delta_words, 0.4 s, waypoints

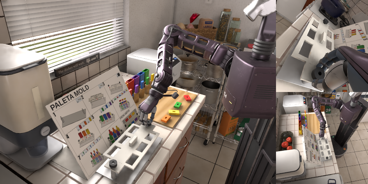R 64 564 754, 0 100 0, -71 0 -70, 23, tips 12 20 105, 20 56 106, 6 55 106, -8 34 56, -17 33 50. Base. Camera 643, 2 48 88, 100 -3 0

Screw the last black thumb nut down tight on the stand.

R down 1 away 1 cw 36 close 17t502518495i499489497m499493496r500500497l500500497 B500500500
